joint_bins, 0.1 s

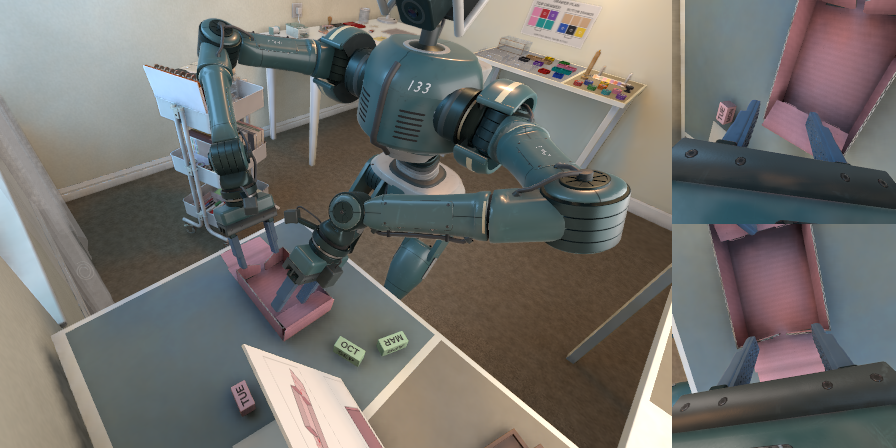R joints 102 22 -118 92 -67 44 -29, 480 -5 833, 4 41 -91, 100 -6 1, 66. L joints 104 41 -118 114 -119 53 -5, 505 136 848, 49 -14 -86, -87 -4 -49, 58. Torso joints 313. Base. Camera 736 426 1375, -56 -49 -67, -72 69 9

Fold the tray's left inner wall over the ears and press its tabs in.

128 128 128 128 128 128 128 158 127 124 127 128 124 135 134 135 128 128 128 128
